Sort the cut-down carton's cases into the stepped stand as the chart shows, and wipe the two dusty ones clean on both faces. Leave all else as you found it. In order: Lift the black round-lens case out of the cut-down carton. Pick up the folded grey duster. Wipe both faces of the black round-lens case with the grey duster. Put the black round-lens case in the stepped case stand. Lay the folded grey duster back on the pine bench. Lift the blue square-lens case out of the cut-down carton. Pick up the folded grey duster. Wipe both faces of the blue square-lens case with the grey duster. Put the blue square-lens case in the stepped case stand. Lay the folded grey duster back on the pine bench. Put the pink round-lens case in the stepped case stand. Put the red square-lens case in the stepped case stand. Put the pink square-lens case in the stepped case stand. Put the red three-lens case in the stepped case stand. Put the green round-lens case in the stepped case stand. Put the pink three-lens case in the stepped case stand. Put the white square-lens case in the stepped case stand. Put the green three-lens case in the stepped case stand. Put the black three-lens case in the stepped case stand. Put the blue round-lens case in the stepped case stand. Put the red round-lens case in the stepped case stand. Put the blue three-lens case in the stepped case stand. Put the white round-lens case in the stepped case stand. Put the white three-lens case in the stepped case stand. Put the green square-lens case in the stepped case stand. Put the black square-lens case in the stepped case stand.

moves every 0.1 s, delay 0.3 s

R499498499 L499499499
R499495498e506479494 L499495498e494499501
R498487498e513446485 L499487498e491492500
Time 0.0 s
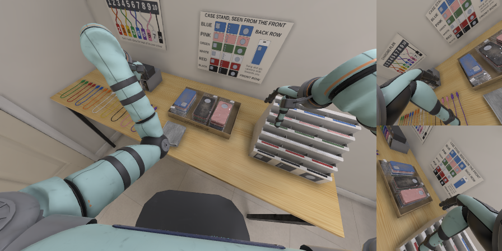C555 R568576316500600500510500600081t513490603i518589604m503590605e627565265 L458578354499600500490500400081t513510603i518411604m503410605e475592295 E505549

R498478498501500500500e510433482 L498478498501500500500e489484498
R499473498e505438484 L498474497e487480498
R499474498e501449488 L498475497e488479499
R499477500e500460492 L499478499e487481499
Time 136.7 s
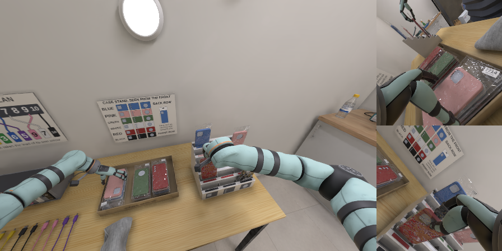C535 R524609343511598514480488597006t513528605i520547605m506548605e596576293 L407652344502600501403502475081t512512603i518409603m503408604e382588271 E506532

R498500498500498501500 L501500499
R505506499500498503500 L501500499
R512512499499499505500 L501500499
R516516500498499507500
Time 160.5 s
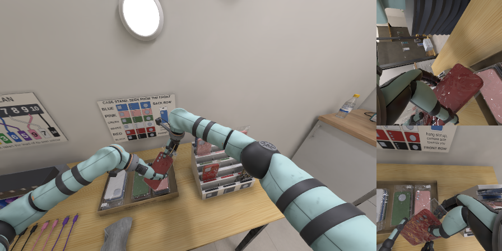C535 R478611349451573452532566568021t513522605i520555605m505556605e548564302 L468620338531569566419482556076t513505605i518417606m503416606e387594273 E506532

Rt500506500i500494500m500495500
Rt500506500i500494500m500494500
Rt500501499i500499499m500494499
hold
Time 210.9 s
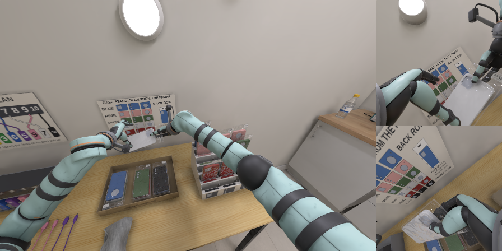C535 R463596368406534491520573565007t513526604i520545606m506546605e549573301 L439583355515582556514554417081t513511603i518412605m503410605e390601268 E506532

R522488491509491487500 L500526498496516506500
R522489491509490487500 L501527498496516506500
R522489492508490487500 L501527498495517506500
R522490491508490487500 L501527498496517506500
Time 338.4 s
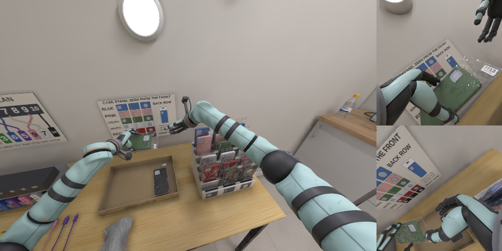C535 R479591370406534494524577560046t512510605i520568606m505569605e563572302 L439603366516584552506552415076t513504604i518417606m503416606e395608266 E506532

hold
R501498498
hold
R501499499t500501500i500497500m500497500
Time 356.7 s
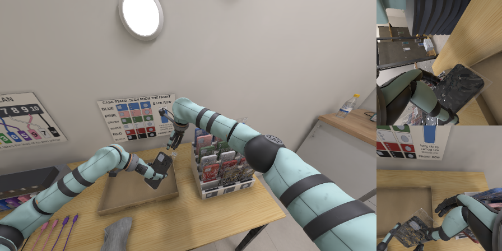C535 R482604352452576455534563570033t513516604i520561605m506561605e549560303 L468620338531569565419483556076t513505604i518417606m504416605e389599271 E506532

R495506492t500504500i500495500m500495500
Rt499504500i500495500m500495500
R501499498t499505500i500495500m500495500
Rt500505500i500495500m500494500
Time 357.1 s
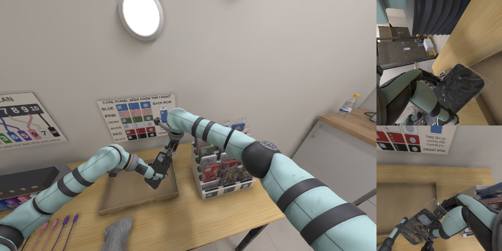C535 R478610348452575455534563570022t513520605i520555605m506555605e549564302 L468620338531569565419483556076t513505604i518417606m504416605e390599271 E506532

Rt500505500i500495500m500494500
Rt500505500i500495500m500494500
Rt500503500i500495500
Rt500502500m500498499
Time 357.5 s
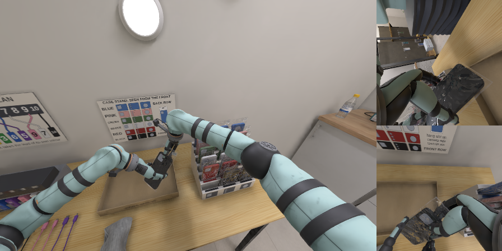C535 R477610348452575455534563570010t513526605i520549605m506548606e548564302 L468620338531569565419483556076t513505604i518417606m504416605e390599271 E506532

Rt501507498i499498499m499497498
Rt501512496i499497498m499495497
Rt501515495i498495498m499494497
Ri499494498m500493497 Lt500494501i500504501m500502500
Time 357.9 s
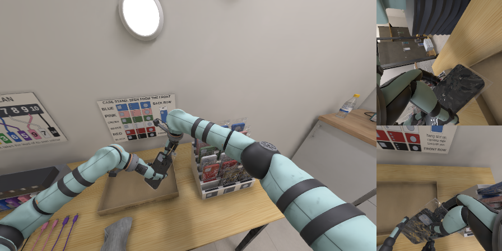C535 R477610348452575455534563570008t513526605i520546606m506547606e549564302 L468620338531569565419483556076t513505604i518417606m504416605e390599271 E506532

Rt501513496 Lt500499500i500501500m500501500
Lt500501500i500499500m500499500
Lt500501500i500498500m500498500
Lt500502500i500498500m500497500
Lt500502500i500498500m500497500
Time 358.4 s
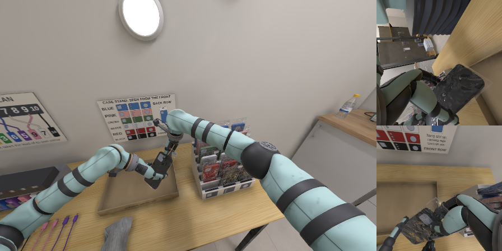C535 R477610348452575455534563570007t513528605i521547606m506547606e549564302 L468620338531569565419483556078t513507604i518416605m504416605e390599271 E506532

Lt500506498i500494497m500493499
Lt500506497m500494498
Li500494497
hold
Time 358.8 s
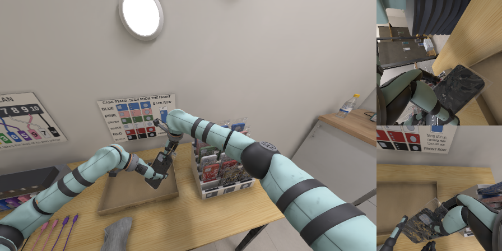C535 R477610348452575455534563570007t513528605i521547606m506547606e549564302 L468620338531569565419483556081t513510604i518414605m504411605e390599271 E506532

Lt500501500
Lt501500500
Lt500499500
Lt500499500
L500497497
L498493493t500501500
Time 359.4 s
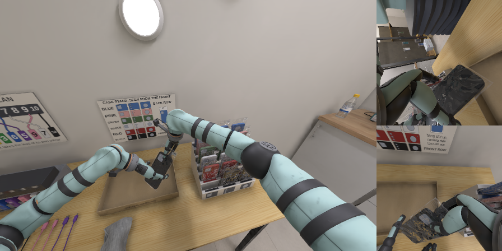C535 R477610348452575455534563570007t513528605i521547606m506547606e549564302 L468620338531569565419483556081t513513601i518411604m504407603e390599271 E506532

R502497498501500500500 L495488489500499501500
R505495497502499499500 L490485485497496501500e489490492
R510492495504496497500 L487486485493493500500
R516486493508492496500 L486492490490490499500
R521482492510490495500 L486498495488488500500
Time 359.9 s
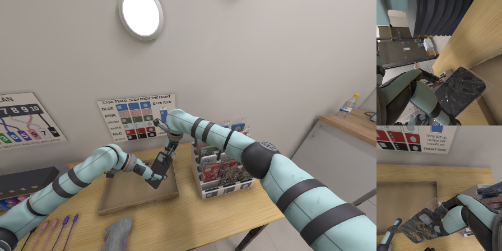C535 R478610348453576456534562571007t513528605i521547606m506547606e550563303 L466617335530570565418483555081t513514601i518411604m504407603e386596268 E506532

R525480491511489493500 L485500497487487500500
R527479490512488493500 L485500497487487500500
R526479489512488493500 L485500497488487500500
R527479489512488492500 L485500497488487500500
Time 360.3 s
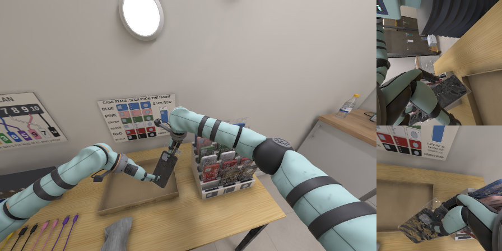C535 R485605346463584461529550582007t513528605i521547606m506547606e561559304 L459615331520579557410491543081t513514601i518411604m504407603e381590266 E506532

R527479489511488492500 L485500496487487500500
R527479489511487493500 L485501497487487500500i500497498
R526479489512487493500 L485501497488487500500
R527479490512488492500 L485500497488487500500
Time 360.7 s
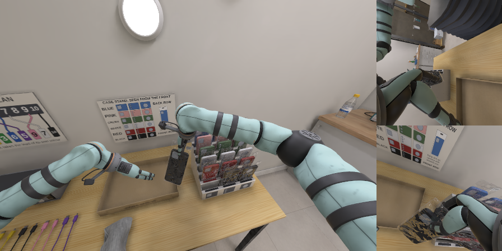C535 R497596342479594473517530594007t513528605i521547606m506547606e574553304 L451616330510589544403499525081t513514601i518411604m504407603e378584264 E506532

R527479489512488492500 L484500497487487500500
R527479489512488493500 L484501497487487501500
R527479489512488492500 L484501497488487501500
R526480489511488492500e525497489 L485500497488488500500
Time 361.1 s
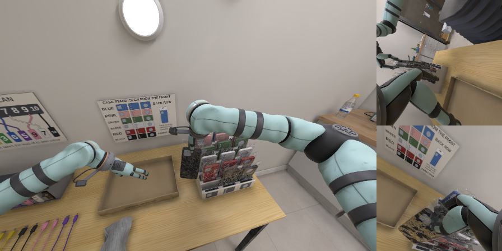C535 R509588338494599489501511599007t513528605i521547606m506547606e586548300 L444617328504596527400502505081t513514601i518411604m504407603e375578262 E506532

R525482490510489493500 L486500497489488500500
R521485492509491494500 L489500498491490500500
R515488494506494496500 L492499499494494500500
R509493496503497498500 L496499499496497500500
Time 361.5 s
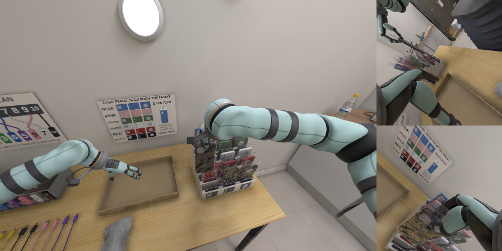C535 R521579334505600507483493598007t513528605i521547606m506547606e598546295 L436618327500600509401501485081t513514601i518411604m504407603e373573261 E506532

hold
L500499499
Rt502513496i498494497
hold
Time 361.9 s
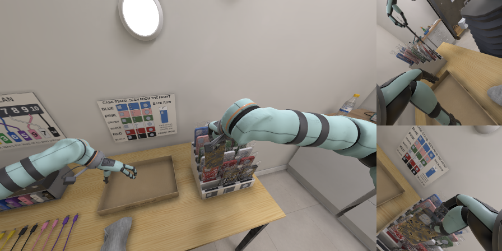C535 R526576333509598516475486596007t513528605i521547606m506547606e602545293 L433619326500600500403500476081t513514601i518411604m504407603e373571261 E506532

R501500499
R501506500500500499500
R501514500
R501526500500501499500
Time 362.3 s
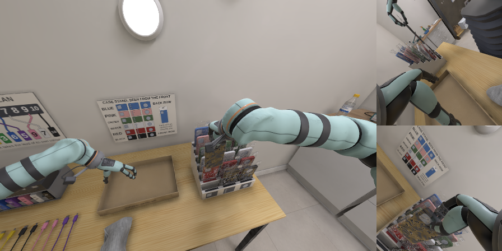C535 R526576333509598516475487596006t513527605i520547605m506546606e602546293 L433619326500600500403500476081t513514601i518411604m504407603e373571261 E506532

R501537499
R502544497
R503547496
R503547496501500500500
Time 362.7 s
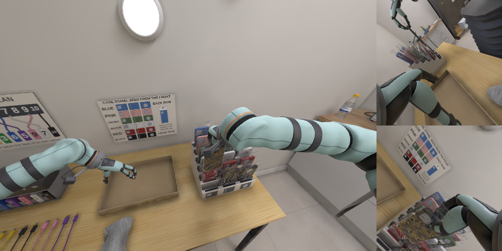C535 R526585333511598516476487596007t513527605i520547605m506546606e602553294 L433619326500600500403500476081t513514601i518410604m504407603e373571261 E506532

R502542498
R501532501
R500520503500502500500
R499510504500505500500
